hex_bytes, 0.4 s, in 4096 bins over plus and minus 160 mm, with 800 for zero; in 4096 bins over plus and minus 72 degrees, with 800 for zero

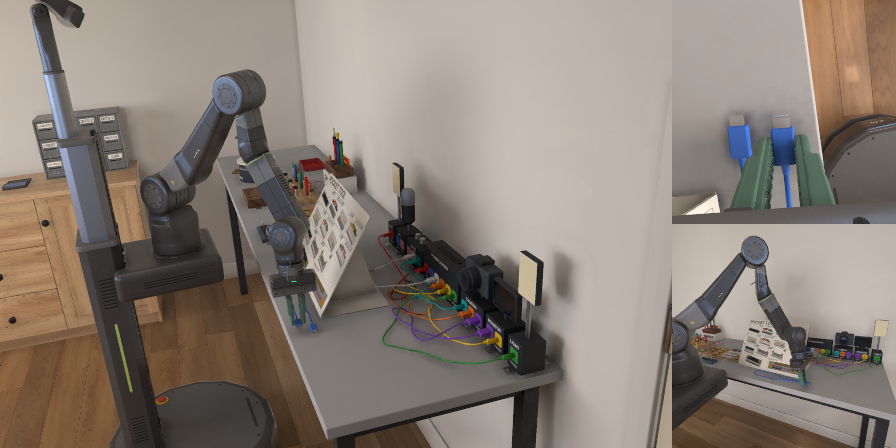R -151 783 1342, 4 98 -17, -98 1 -21, 16. Base. Camera 1619, -3 37 93, 100 7 0

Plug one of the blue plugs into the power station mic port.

9F253C5A68737FD557FFF800800800
